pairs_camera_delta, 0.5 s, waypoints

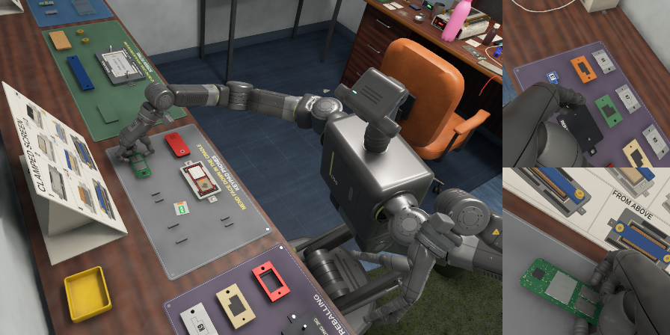R -366 -23 1174, -5 78 62, -84 31 -45, 28, tips 16 17 107, 16 77 108, 7 44 73, -10 41 63, -22 39 57. L 215 227 703, -83 27 48, -15 -95 28, 96, tips 15 12 123, 21 -106 124, 4 -106 125, -13 -107 122, -28 -104 102. Base. Camera 1746, 11 -68 -73

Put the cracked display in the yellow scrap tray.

R: position x=+15 y=-17 z=-26 rotation rx=+0.6 ry=-0.1 rz=+0.1 grip=-5 thumb thumb_x=+0 thumb_y=+4 thumb_z=-1 index index_x=+0 index_y=-5 index_z=-1 middle middle_x=+0 middle_y=+0 middle_z=-1 ring ring_x=+0 ring_y=+0 ring_z=+1 little little_x=+1 little_y=+0 little_z=+1 | L: rotation rx=-0.1 ry=+0.0 rz=+0.0 | base forward=+0 left=+0 turn_left=+0.0
